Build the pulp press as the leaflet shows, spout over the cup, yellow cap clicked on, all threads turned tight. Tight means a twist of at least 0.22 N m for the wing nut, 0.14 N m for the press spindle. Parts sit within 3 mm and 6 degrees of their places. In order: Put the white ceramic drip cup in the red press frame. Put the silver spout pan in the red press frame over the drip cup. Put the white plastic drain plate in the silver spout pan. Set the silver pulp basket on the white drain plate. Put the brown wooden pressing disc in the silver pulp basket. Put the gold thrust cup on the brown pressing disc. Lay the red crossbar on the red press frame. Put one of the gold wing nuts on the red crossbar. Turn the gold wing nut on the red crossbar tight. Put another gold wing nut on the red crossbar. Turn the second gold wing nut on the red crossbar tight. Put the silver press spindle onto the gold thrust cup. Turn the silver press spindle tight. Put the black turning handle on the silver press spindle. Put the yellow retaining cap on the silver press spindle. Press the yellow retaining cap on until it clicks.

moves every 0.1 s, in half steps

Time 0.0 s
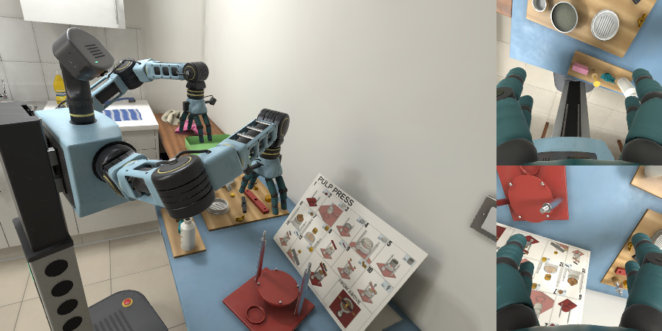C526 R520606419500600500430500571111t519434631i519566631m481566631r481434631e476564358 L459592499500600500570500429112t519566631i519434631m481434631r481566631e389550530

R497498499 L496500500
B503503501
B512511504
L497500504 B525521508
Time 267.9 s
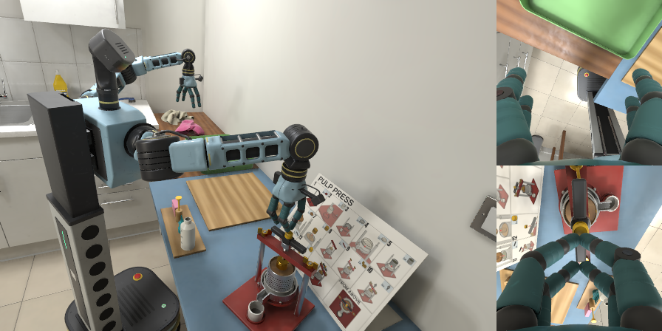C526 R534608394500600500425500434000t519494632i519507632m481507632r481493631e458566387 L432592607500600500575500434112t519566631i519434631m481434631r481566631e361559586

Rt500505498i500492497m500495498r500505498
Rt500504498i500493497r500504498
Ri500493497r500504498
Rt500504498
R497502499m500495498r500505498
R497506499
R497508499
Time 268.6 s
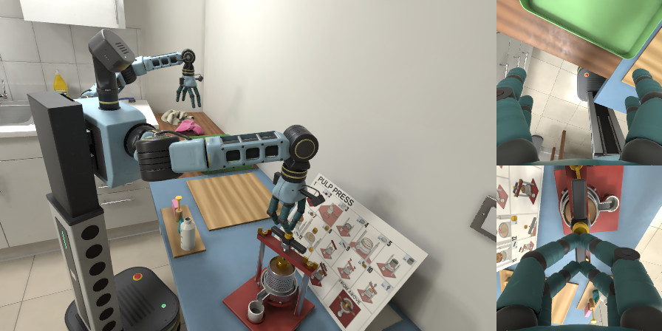C526 R534608394500600500425500434000t519494632i519507632m481506631r481494631e458566387 L432592607500600500575500434112t519566631i519434631m481434631r481566631e361559586

R496510502
R496512502i500494497
R498514501t500509495i500486493m500487494r500513494
Rt500515492i500477487m500479488r500521488
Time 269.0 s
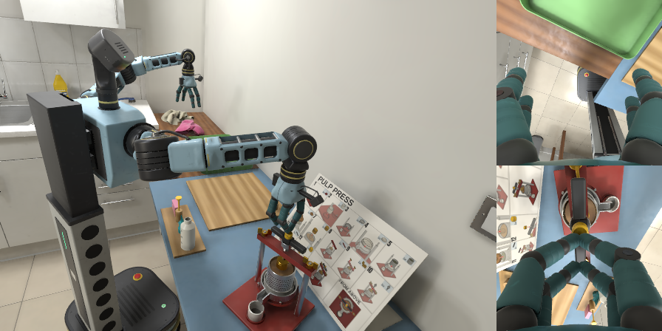C526 R533609394501600499424500434000t519495631i519506631m481506631r481495631e458566386 L432592607500600500575500434112t519566631i519434631m481434631r481566631e362558586

Rt500516491i500475485m500477486r500523486
R500506500t500516491
R500500500i500475486
R500496500r500522487
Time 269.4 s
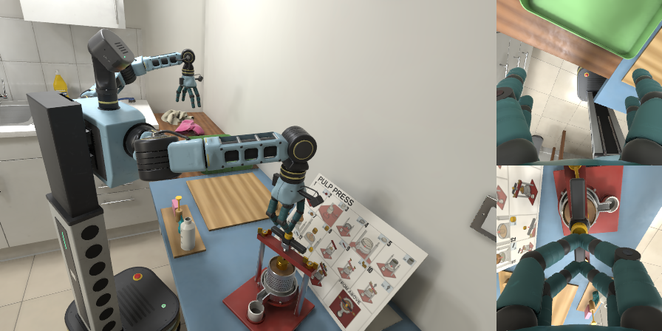C526 R533609394501600499424500435000t519495630i519505631m481505631r481495630e458566386 L432592607500600500575500434112t519566631i519434631m481434631r481566631e362559586

R500492500t500516492
R498492501
Ri500475485
hold
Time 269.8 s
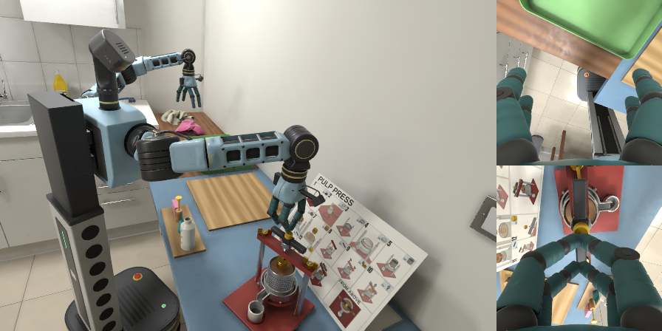C526 R534608394500600500425500434000t519495631i519505631m481505631r481495630e458566387 L432592607500600500575500434112t519566631i519434631m481434631r481566631e362559586

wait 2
Rt500513493i500479488m500482489r500518489
Rt500509495i500485492m500487493r500513493
Rt500503497i500492495m500494496r500506496
Rt500491499i500507498m500507499r500492499
Rt500483501i500517500m500516501r500483501
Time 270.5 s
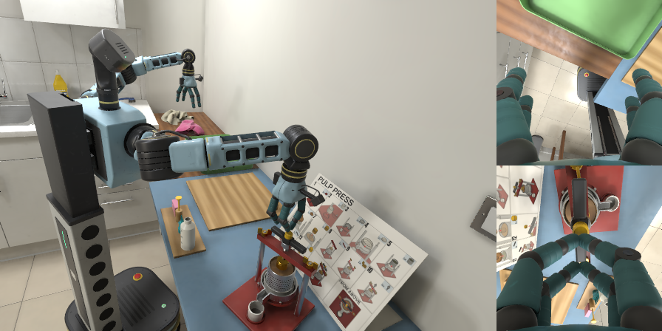C526 R533608394500600500425500434000t519492630i519506630m481507630r481493630e458566387 L432592607500600500575500434112t519566631i519434631m481434631r481566631e361559586

Rt500484501i500517501m500516501r500484501
Rt500491501i500512501m500511501
Ri500505500
Ri500501500m500501500r500499500
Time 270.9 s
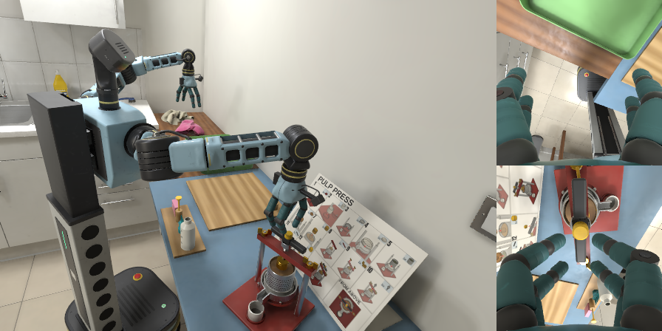C526 R533608394500600500425500434027t519478631i519522631m481522631r481478631e458566387 L432592607500600500575500434112t519566631i519434631m481434631r481566631e361559586

Rt500501500
Ri500499500
Rm500499500r500501500
hold
Rt500501500i500499500r500501500
R497504499
R497512499
R497520499
R497522499
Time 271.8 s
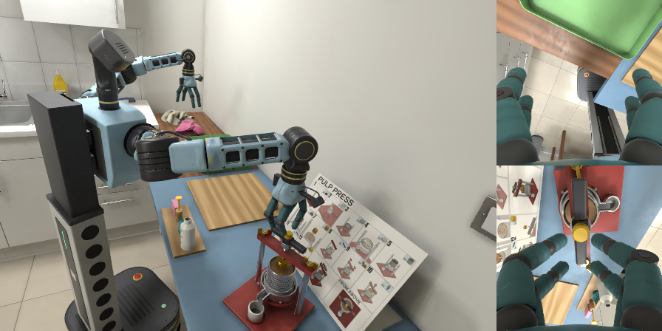C526 R534610394500600500425500434025t519479631i519521631m481521631r481479631e458566386 L432592607500600500575500434112t519566631i519434631m481434631r481566631e361559586

hold
hold
hold
R496500502
hold
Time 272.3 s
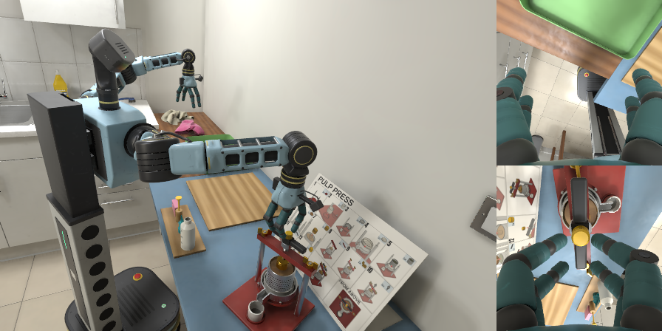C526 R534612394500600500425500434025t519479631i519521631m481521631r481479631e458566386 L432592607500600500575500434112t519566631i519434631m481434631r481566631e361559586

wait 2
R497498499
hold
Rt500505500i500495500m500495500r500504500
hold
Rt500505500i500495500m500495500r500504500
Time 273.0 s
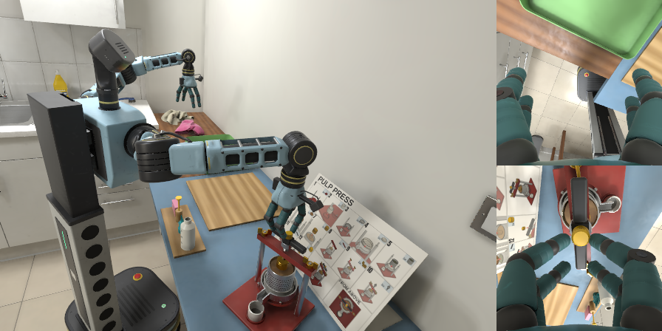C526 R534612394500600500425500434018t519484631i519518631m481517631r481482631e458566386 L432592607500600500575500434112t519566631i519434631m481434631r481566631e361559586

Rt500505500i500501500m500495500r500504500
Rt500505500i500501500m500495500r500504500
Rt500500499m500495500r500504500
Rm500495500r500504501
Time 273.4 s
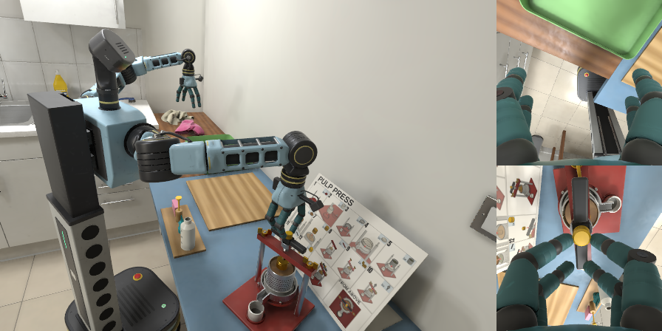C526 R534612394500600500425500434017t519486631i519519632m481512631r481486631e458566386 L432592607500600500575500434112t519566631i519434631m481434631r481566631e361559586

Rt500499500m500495500r500504501
Rm500495500r500505500
Rm500495500r500506500
Rm500496500r500506500
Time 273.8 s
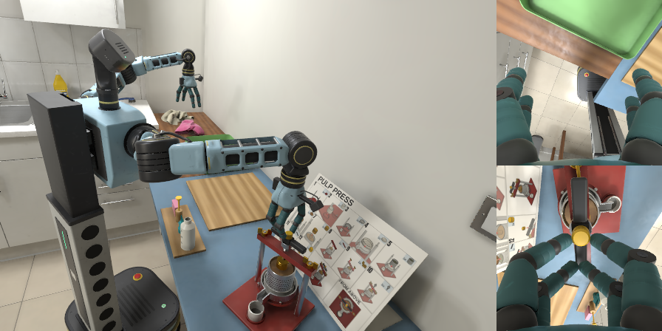C526 R534612394500600500425500434018t519485632i519519632m481506631r481492632e458566386 L432592607500600500575500434112t519566631i519434631m481434631r481566631e361559586

Rt500505499i500493498m500495498r500505498
Rt500511496i500483494m500486493r500514493
Rt500515493i500477490m500479488r500520488
hold
Ri500478490m500480488r500520488
Rt500514494i500477490
Rm500479488r500520488
Ri500476489r500521488
Rt500515494m500479487
Ri500475489m500478487
Rt500515493i500475488r500522487
R497496499
R497494499
hold
R497492499
hold
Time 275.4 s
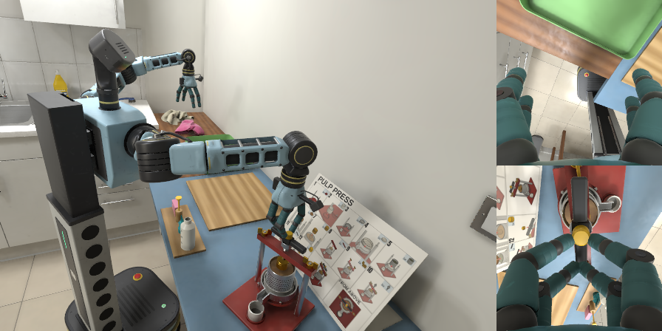C526 R534612394500600500425500434012t519488631i519517631m481505631r481494631e458566386 L432592607500600500575500434112t519566631i519434631m481434631r481566631e361559586

hold
hold
hold
R496498500500500500500
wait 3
Rt500514494i500477490m500480488r500520489
R497494499t500506497i500489496m500490495r500509495
R497492499499500498500t500499500i500501500m500501500r500499500
Rt500498500i500503500m500504500r500496500
Rt500496500i500504500m500506500r500495500
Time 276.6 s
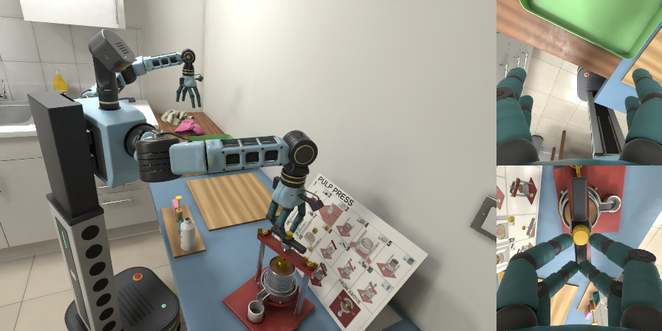C526 R534611394500600500424500434017t519485631i519519631m481507631r481491631e458566386 L432592607500600500575500434112t519566631i519434631m481434631r481566631e361559586

Rt500487500i500512500m500519500r500483500
Rt500476500i500523500m500529500r500472500
Rt500481500i500519500m500526500r500475500
Ri500509500
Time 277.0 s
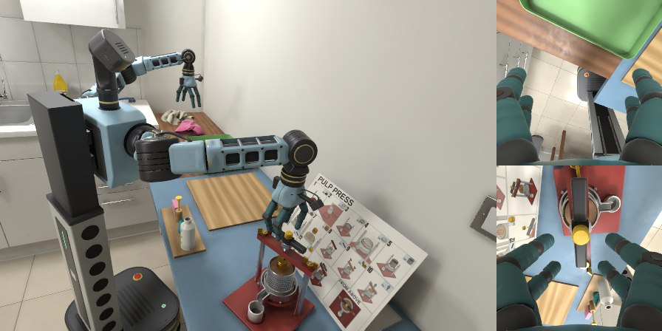C526 R534611394500600500424500434055t519465631i519536632m481531631r481469631e458566386 L432592607500600500575500434112t519566631i519434631m481434631r481566631e361559586

hold
hold
Rm500501500
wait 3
R500484496
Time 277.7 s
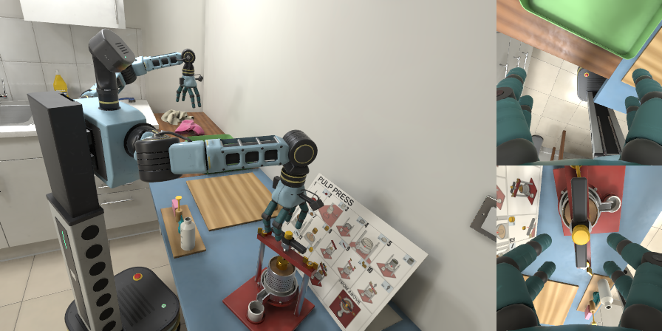C526 R534611394500600500425500434059t519462631i519538632m481538631r481462631e458566386 L432592607500600500575500434112t519566631i519434631m481434631r481566631e361559586

R503464492
R509438487
R512420483
R514410479e530460530
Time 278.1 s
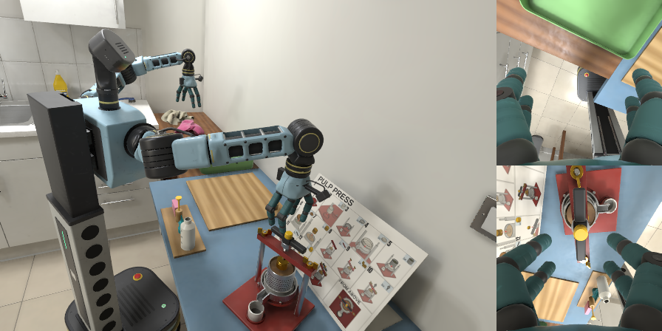C526 R535602392500600500425500434059t519462631i519538632m481538631r481462631e460565388 L432592607500600500575500434112t519566631i519434631m481434631r481566631e361559586

R514404479e529444539
R513410480e530444541
R512420483e527452540
R508444489e522466531
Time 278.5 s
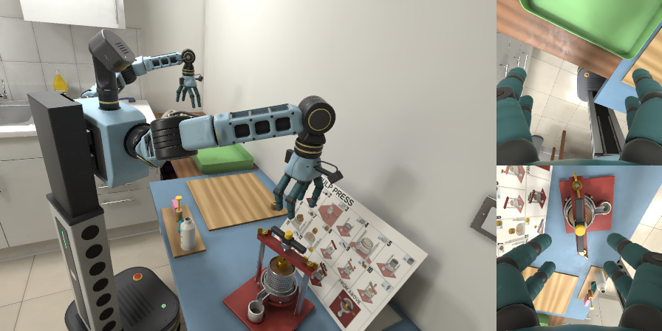C526 R538589389500600500425500434059t519462631i519538632m481538631r481462631e464557393 L432592607500600500575500434112t519566631i519434631m481434631r481566631e361559586

R504466494
hold
hold
hold
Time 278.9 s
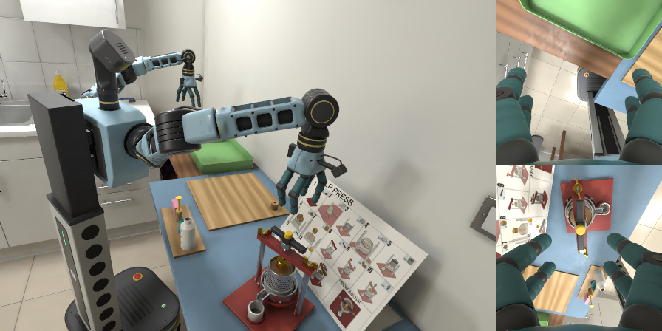C526 R538586388500600500425500434059t519462631i519538632m481538631r481462631e465554396 L432592607500600500575500434112t519566631i519434631m481434631r481566631e361559586

hold
hold
hold
hold
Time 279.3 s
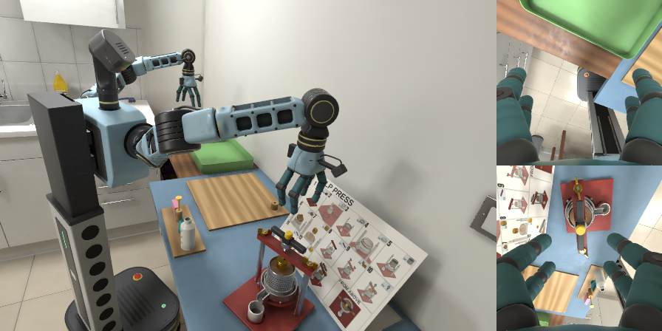C526 R538586388500600500425500434059t519462631i519538632m481538631r481462631e465554396 L432592607500600500575500434112t519566631i519434631m481434631r481566631e361559586

hold
hold
hold
hold
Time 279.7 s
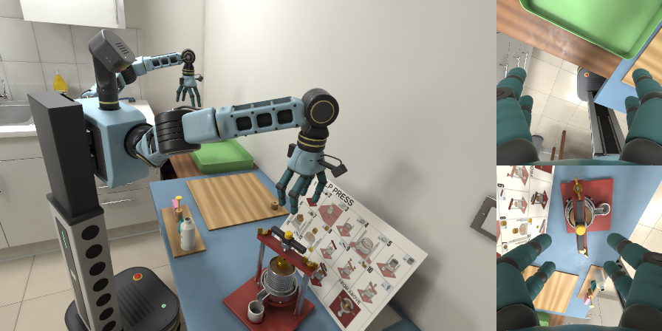C526 R538586388500600500425500434059t519462631i519538632m481538631r481462631e465554396 L432592607500600500575500434112t519566631i519434631m481434631r481566631e361559586

done
